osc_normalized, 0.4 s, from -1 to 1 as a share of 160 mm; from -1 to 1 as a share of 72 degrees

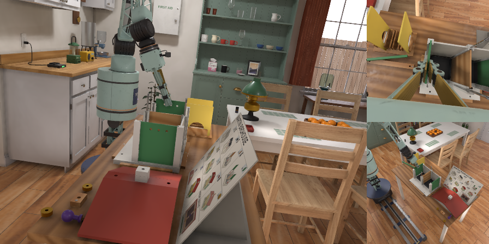R 451 -722 196, 43 0 -90, -1 -100 0, 5. Base. Camera 594 -2062 496, -4 96 -28, 99 8 11

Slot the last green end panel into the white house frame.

[-0.003, 0.001, -0.135, 0.000, 0.000, 0.000, 1.00, 0.000, 0.000, 0.000]
